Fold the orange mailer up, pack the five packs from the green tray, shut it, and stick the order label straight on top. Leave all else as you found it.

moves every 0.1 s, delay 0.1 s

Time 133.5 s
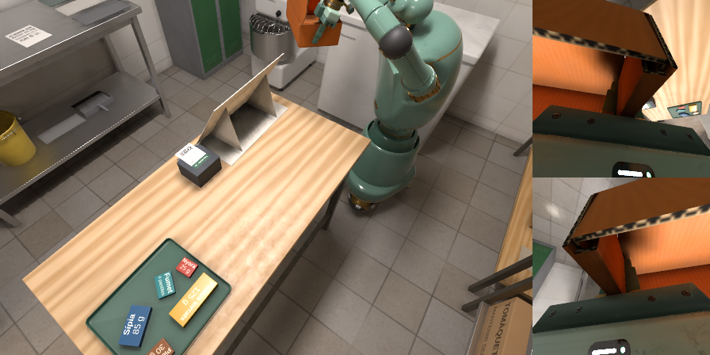C555 R534652580463593498516505401013e594625637 L545652518464592489517495402013e600620464

B524456540
B523456540
B524456541
B524457541
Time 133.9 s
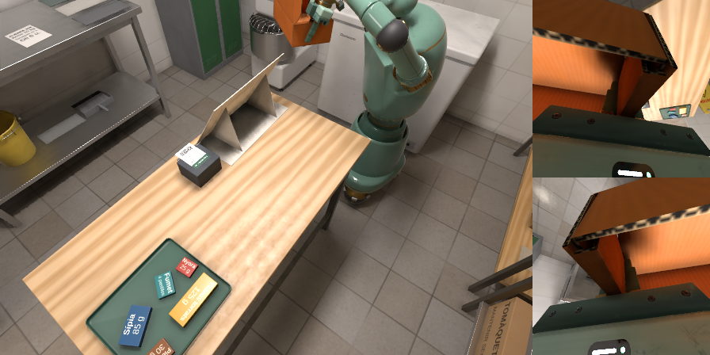C555 R520652580463593494528505404013e573625644 L538652521465592484529495405013e600620473

B523458539
B523458539
B522459538
B522459538
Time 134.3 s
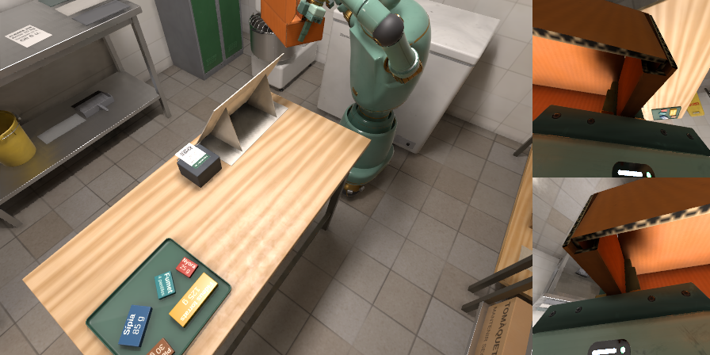C555 R506652579464593489539505408013e551625649 L532652522467592480540495409013e598620482

B522460537
B521461536
B520462535
B520464534
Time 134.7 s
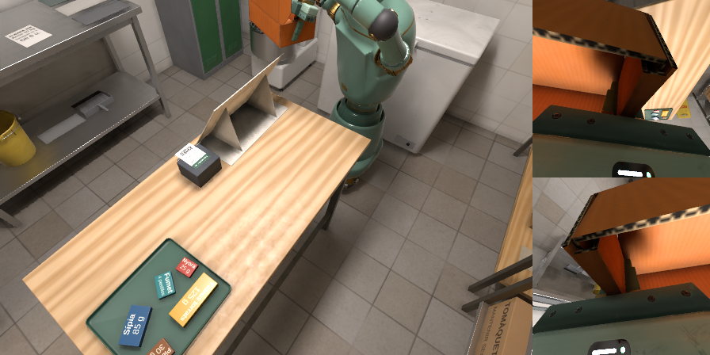C555 R494652576466593486549505413013e531625650 L525652522470592477550495414013e596620490

R502499499500501501500 B520465533
R501500499 B518466531
B517467531
B517468529
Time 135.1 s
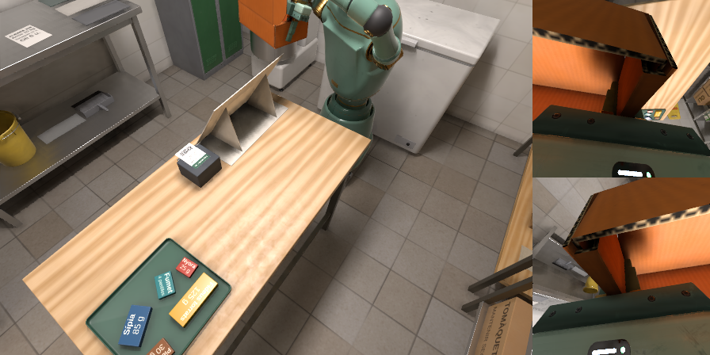C555 R483652572467593482557504418013e513625650 L520652522472592474558494419013e593620496

B516470528
B515472526
B514473524
B513475523
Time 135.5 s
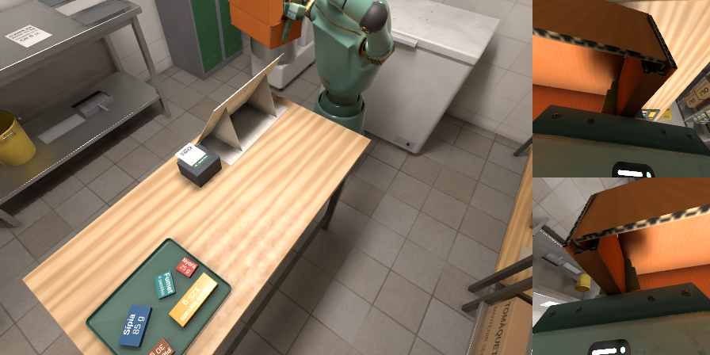C555 R475652568469593479564504423013e498625648 L515652521474592472565495424013e590620502

R501499500 B512477521
B511479519
B510482517
B509484516
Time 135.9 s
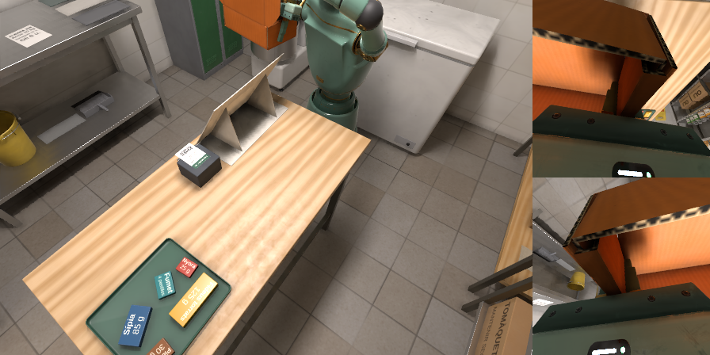C555 R468652565470593477569504428013e487625646 L511652520476592470570495428013e588620505

B507485514
B506487512
B506489509
B505491507
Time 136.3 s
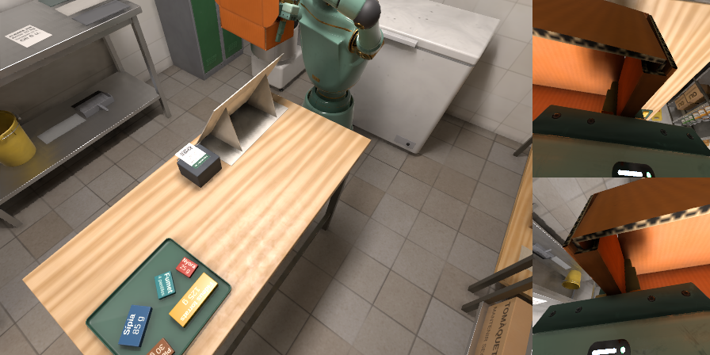C555 R465652563471593476571504430013e480625645 L510652520477592469572495431013e587620508

B503494506
B502496504
hold
B501498502
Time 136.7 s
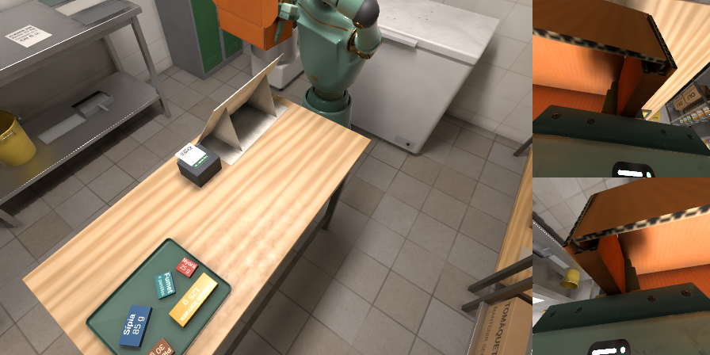C555 R464652562471593476572505431013e478625644 L509652519477592469573495431013e586620508

B501496504
B503492507
B505488511
B506484514
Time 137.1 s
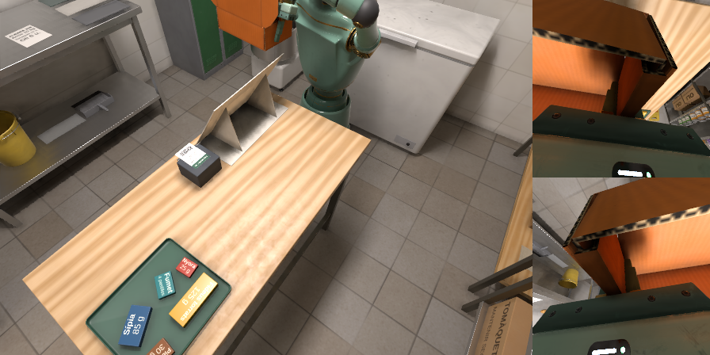C555 R462652561472593476573505432013e475625643 L509652519478592468574495433013e585620510

B508481518
B510477521
B511473524
B512470527
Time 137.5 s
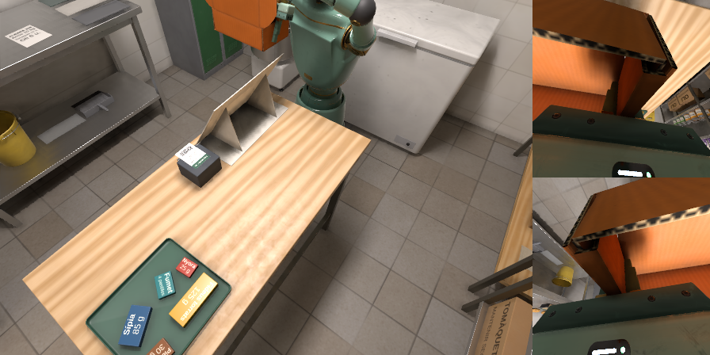C555 R457652558473593474577505437013e464625641 L506652519480592467578495438013e583620514

B513467530
B515464533
B517462535
B518459538
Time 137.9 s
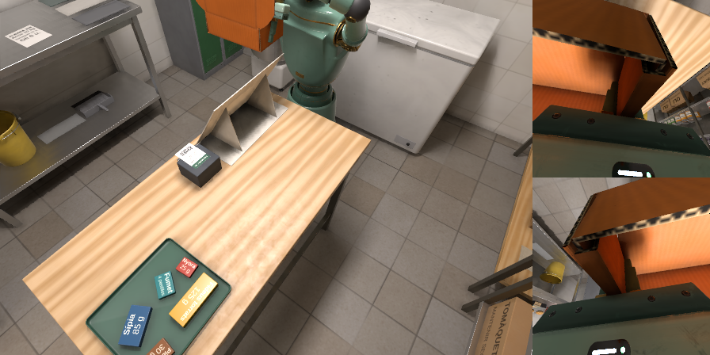C555 R449652552476593471583505445013e449625635 L502652518483592465584495446013e579620521

B519456540
B520453542
B521451544
B521450546
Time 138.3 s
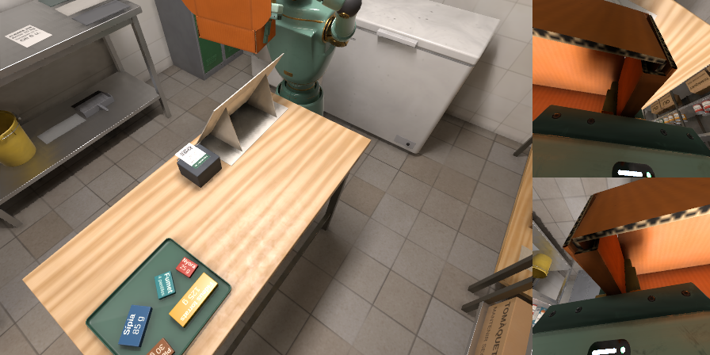C555 R440652543480593468590505456013e429625625 L497652516488592463590495457013e573620529

B522449547
B523447548
B524446549
B524446550
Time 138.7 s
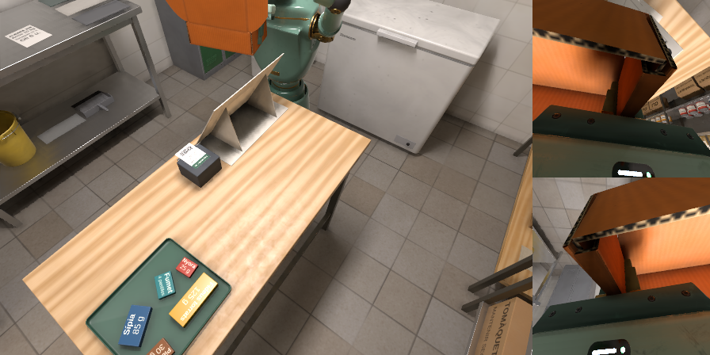C555 R431652532485593466595504469013e408625612 L491652513493592462595495470013e565620537

B524445551
B525444551
B525444551
B524444551
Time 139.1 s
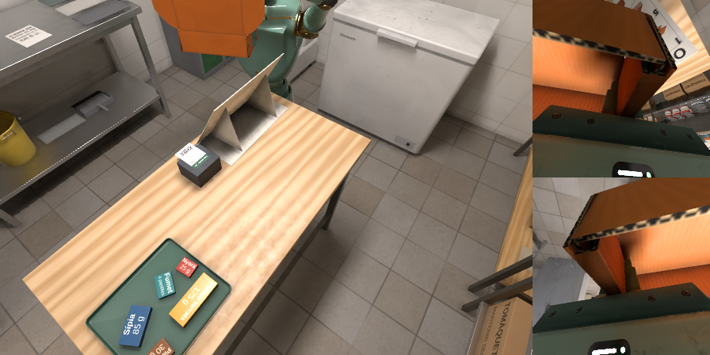C555 R424652518490593464599504485013e388625593 L486652509499592462599495486013e555620544

B524445550
B524446550
B524447549
B523448548
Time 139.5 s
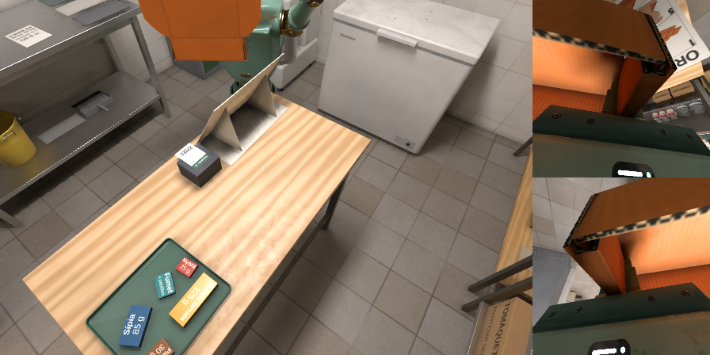C555 R419652504496593463600504500013e372625573 L481652505505592462600495501013e544620550

B522449547
B521450545
B521452543
B520455541
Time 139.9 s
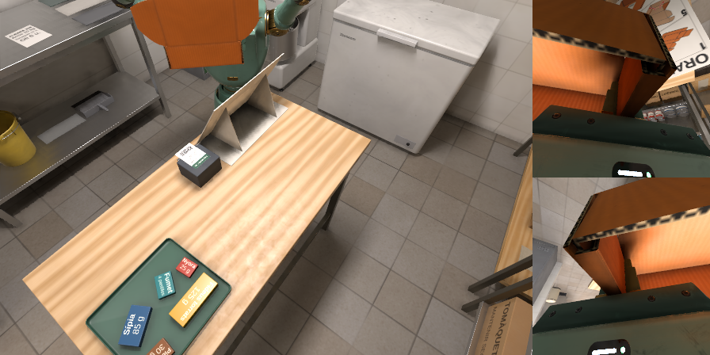C555 R416652491501593463599504513013e360625553 L477652500510592463599495515013e534620553

B518457539
B517459537
B516462535
B515465532
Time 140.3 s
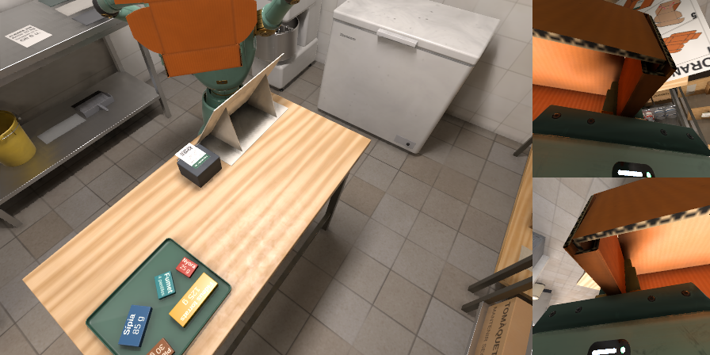C555 R415652480505593463597504525013e353625535 L475652496515592464596495526013e525620555

B513468529
B512471526
B511475523
B509478520
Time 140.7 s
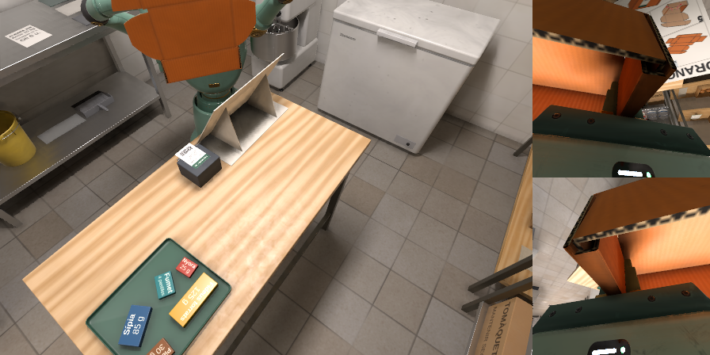C555 R415652471508593464594504533013e349625522 L474652492518592466594495534013e519620556

B507482516
B506486513
B504489510
B503493506
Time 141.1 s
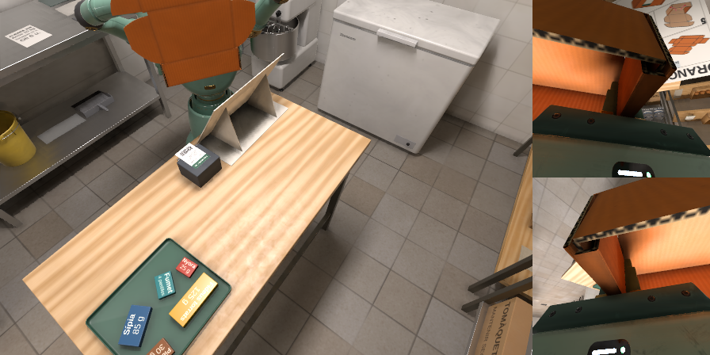C555 R415652467510593464593504536013e347625515 L473652491519592467593495537013e515620556

hold
B501497502
B501494503
B503491505
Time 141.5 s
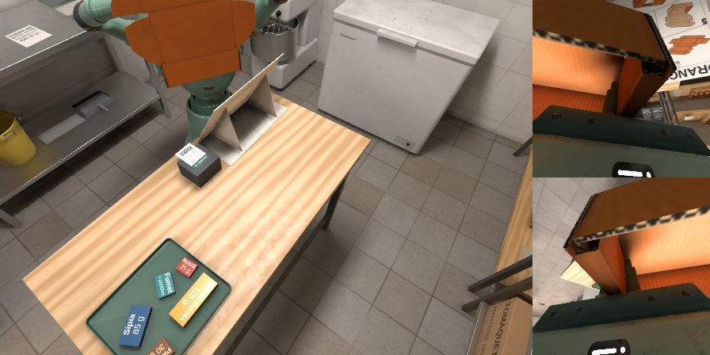C555 R415652467510593464593505537013e346625513 L473652490519592467592495538013e514620556

B505486507
B506481510
B507477512
B509473515
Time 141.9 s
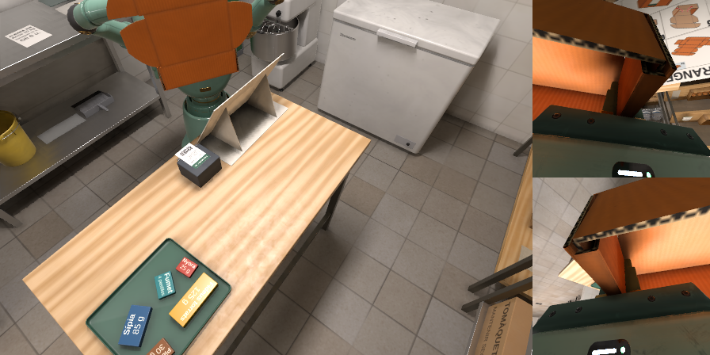C555 R412652462511593464592505540013e342625507 L470652488520592467591495541013e509620554

B511469517
B512464519
B514460521
B515457522
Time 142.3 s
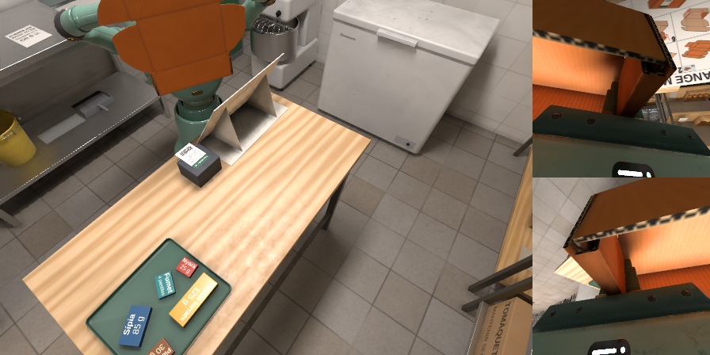C555 R408652453513593465589505545013e335625494 L463652482522592468589495546013e499620551

B516454524
B517451527
B518448528
B519444529
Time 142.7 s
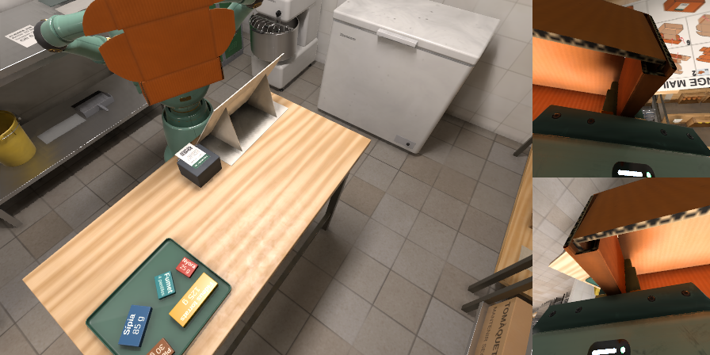C555 R402652441516593466585505552013e326625475 L455652474524592470585495553013e485620545

B521442531
B521440532
B522438533
B523437534
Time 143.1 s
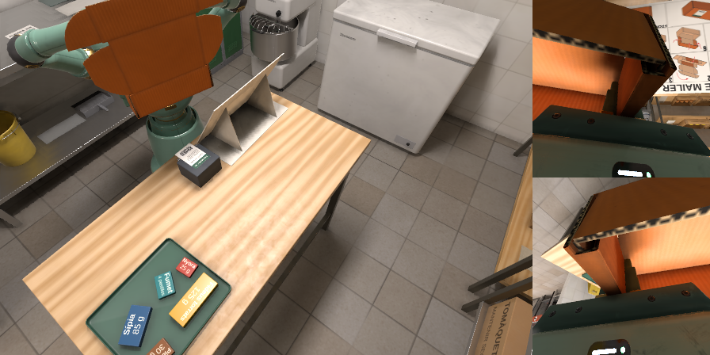C555 R396652422519593468579505561013e318625452 L445652461527592473579495562013e469620536

B523435535
B523434535
B524433535
B524432536
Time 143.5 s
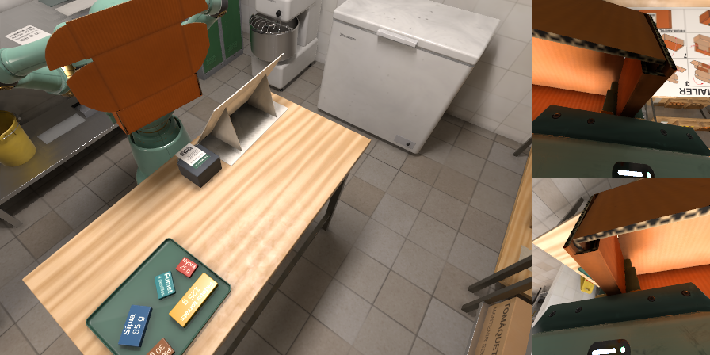C555 R391652404523593470572505569013e311625425 L436652447530592476571495570013e452620525

B524432536
B524433536
B524433536
B524434535
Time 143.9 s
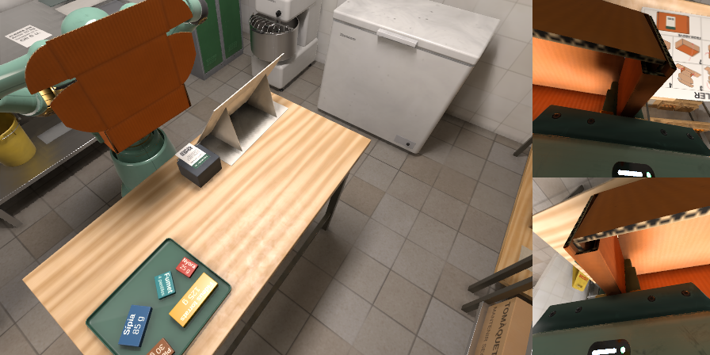C555 R389652387525593473565504576013e307625397 L430652435532592479564495576013e437620512

B524434535
B523436534
B522437533
B521439532
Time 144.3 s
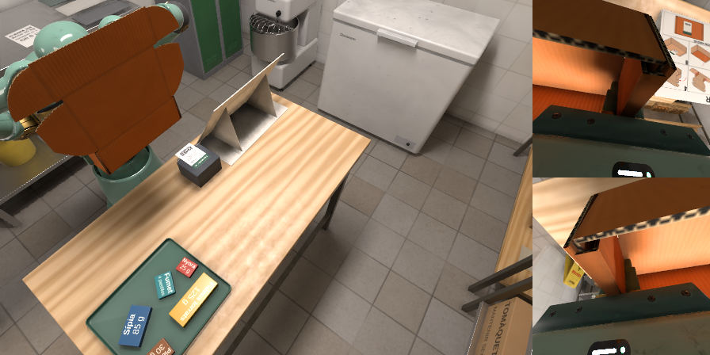C555 R389652368528593475557504582013e306625369 L424652420534592483556495583013e423620497

B520442531
B520444530
B519446529
B517450527
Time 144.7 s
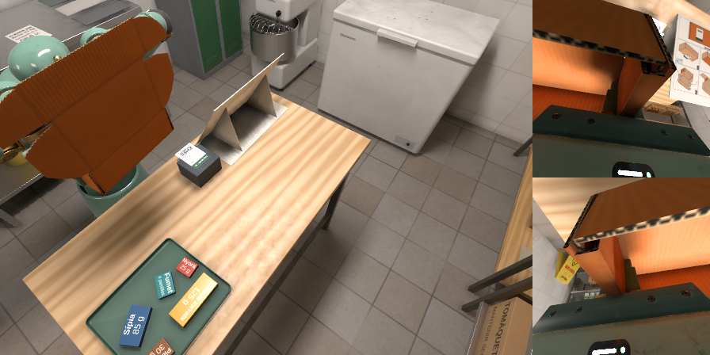C555 R391652350530593478548504587013e307625345 L420652405536592486547495588013e412620484

B516453525
B515456523
B515459522
B513463519
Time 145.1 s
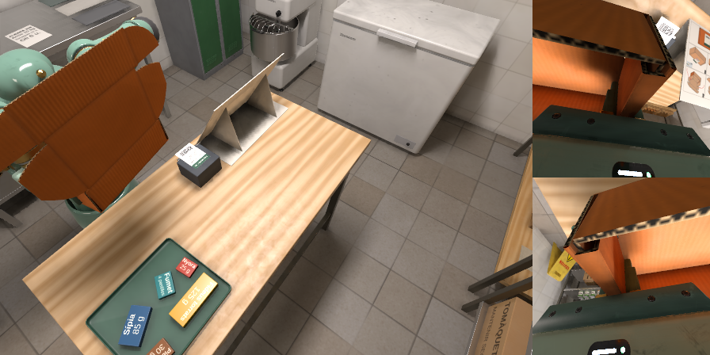C555 R392652339532593480543504590013e310625327 L418652396537592489542495591013e405620473

B511466517
B510471516
B509475514
B507479511
